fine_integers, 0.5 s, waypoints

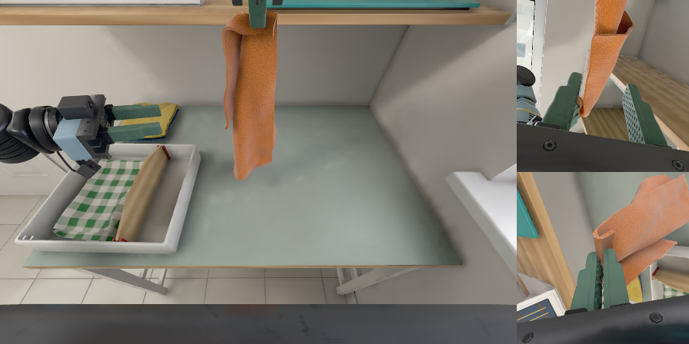R 520 1 1205, 61 0 -79, -79 -1 -61, 4. L 486 187 1060, 31 -95 -11, 95 31 1, 43. Base. Head 0 52. Camera 198 0 1278, 61 0 -79, 0 -100 0
52016,103,120453,-18553,18423,-6314,424,48584,18704,106031,10429,14259,-9283,4276,0,0,0,3,9088

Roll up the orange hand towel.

52197,-19,120520,-17435,19873,-6619,0,49275,17636,105942,10135,14349,-9085,4276,-7,1,1,7,9089
